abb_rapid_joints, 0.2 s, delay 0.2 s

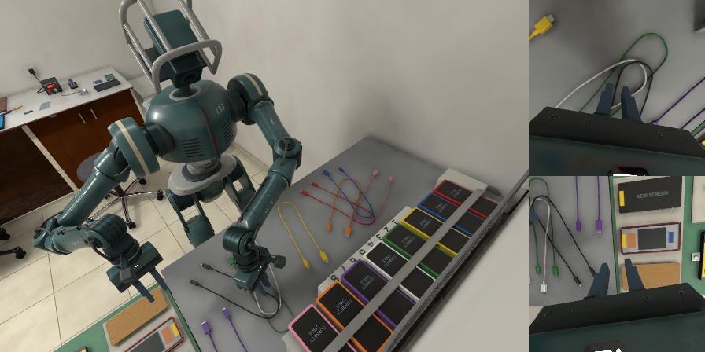R joints 5 63 6 131 66 -97 26, 381 -345 127, 34 6 -94, 15 -99 0, 28. L joints 80 -13 -95 55 71 -83 94, 511 -109 34, 19 9 -98, 42 -91 0, 16. Torso joints 381. Base. Camera 834 -258 766, -63 40 -66, 61 79 -10
T_ROB_R: MoveAbsJ [4.6,62.9,6.0,130.8,66.0,-97.4,25.7], vmax, fine, tool0;
T_ROB_R: g_MoveTo 27.8;
T_ROB_L: MoveAbsJ [79.6,-12.8,-94.8,54.5,70.9,-82.9,94.4], vmax, fine, tool0;
T_ROB_L: g_MoveTo 16.4;
Set_torso [381.4];
Set_base [0.0,0.0,0.0];

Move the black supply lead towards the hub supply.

T_ROB_L: MoveAbsJ [78.3,-13.2,-95.3,53.4,70.1,-81.9,94.1], vmax, fine, tool0;
